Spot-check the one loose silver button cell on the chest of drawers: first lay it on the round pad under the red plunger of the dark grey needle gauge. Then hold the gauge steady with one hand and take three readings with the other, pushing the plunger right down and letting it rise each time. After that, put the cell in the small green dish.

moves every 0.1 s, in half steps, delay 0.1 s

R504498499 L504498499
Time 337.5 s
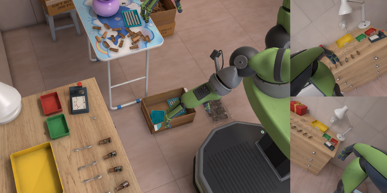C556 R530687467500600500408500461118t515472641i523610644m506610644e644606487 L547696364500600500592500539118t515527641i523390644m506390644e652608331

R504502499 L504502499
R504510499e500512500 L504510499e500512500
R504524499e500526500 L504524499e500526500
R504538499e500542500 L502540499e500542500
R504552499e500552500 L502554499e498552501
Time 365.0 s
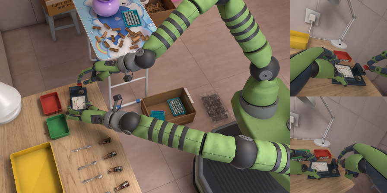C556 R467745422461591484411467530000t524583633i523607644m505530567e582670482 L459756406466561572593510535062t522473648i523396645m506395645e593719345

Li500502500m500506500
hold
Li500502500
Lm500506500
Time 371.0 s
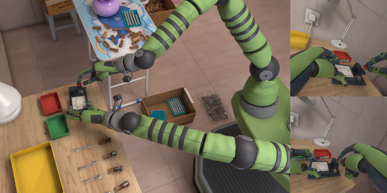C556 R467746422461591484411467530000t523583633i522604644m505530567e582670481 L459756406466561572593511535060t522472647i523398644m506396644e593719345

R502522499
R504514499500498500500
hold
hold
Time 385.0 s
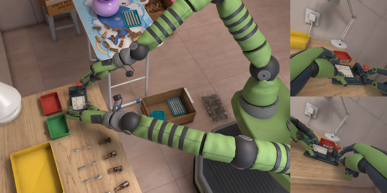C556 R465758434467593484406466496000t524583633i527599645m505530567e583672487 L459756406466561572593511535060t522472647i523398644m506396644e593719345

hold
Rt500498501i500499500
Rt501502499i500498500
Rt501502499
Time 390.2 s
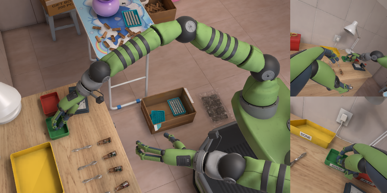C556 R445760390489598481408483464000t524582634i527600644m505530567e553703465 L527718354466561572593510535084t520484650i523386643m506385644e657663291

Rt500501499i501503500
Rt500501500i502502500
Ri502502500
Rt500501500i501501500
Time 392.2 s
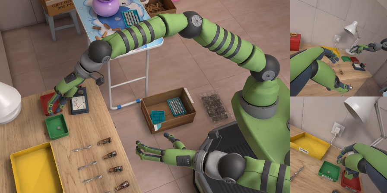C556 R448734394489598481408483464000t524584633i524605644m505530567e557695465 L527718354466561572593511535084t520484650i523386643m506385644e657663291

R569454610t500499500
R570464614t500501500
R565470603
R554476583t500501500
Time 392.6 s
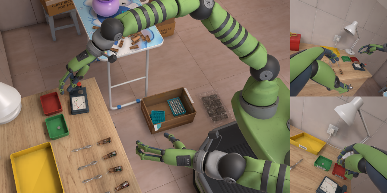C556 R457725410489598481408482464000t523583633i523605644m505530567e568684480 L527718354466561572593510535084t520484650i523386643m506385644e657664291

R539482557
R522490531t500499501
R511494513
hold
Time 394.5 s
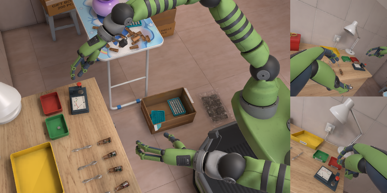C556 R464722422489598481408483464000t524584633i523605644m505530567e576679490 L527718354466561572593511535084t520484650i523386643m506385644e657664291

Rt500501500
hold
hold
Rt500499500
Rt500499501
hold
Rt500501500
Rt500499500
Rt500499501
hold
Rt500501499
Rt500499500
Rt500501499
hold
Rt500501500
done
